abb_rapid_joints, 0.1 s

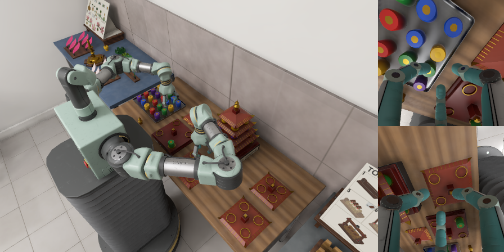R joints 100 57 -97 130 -118 106 84, 378 -250 190, 0 0 -100, -71 71 0, 45, tips 0 -31 147, 27 15 147, -27 15 147. L joints 80 42 -88 97 -131 105 -10, 516 229 93, 0 0 -100, 85 -52 0, 42, tips 0 29 146, 25 -14 146, -25 -15 146. Torso joints 356. Base. Camera -65 -787 1118, 39 56 -73, 78 -63 -6
T_ROB_R: MoveAbsJ [100.4,56.9,-97.0,130.2,-118.4,105.9,84.4], vmax, fine, tool0;
T_ROB_R: g_MoveTo 45.5;
T_ROB_R: Set_thumb [0.0,-30.9,146.8];
T_ROB_R: Set_index [26.7,15.1,146.9];
T_ROB_R: Set_middle [-26.7,15.1,146.9];
T_ROB_L: MoveAbsJ [80.2,42.0,-87.5,96.5,-130.7,104.8,-9.9], vmax, fine, tool0;
T_ROB_L: g_MoveTo 41.8;
T_ROB_L: Set_thumb [0.0,29.1,146.1];
T_ROB_L: Set_index [25.1,-14.0,146.3];
T_ROB_L: Set_middle [-25.0,-14.7,146.3];
Set_torso [355.9];
Set_base [0.0,0.0,0.0];

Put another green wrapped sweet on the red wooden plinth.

T_ROB_R: g_MoveTo 46.3;
T_ROB_R: Set_thumb [0.0,-31.1,147.3];
T_ROB_R: Set_index [27.1,15.2,147.0];
T_ROB_R: Set_middle [-27.0,15.2,147.0];
T_ROB_L: MoveAbsJ [80.7,43.4,-87.8,85.7,-128.7,102.5,-17.6], vmax, fine, tool0;
T_ROB_L: g_MoveTo 42.0;
T_ROB_L: Set_thumb [0.0,28.6,146.1];
T_ROB_L: Set_index [24.7,-14.0,146.2];
T_ROB_L: Set_middle [-25.0,-14.9,146.2];
Set_base [0.0,0.1,0.0];
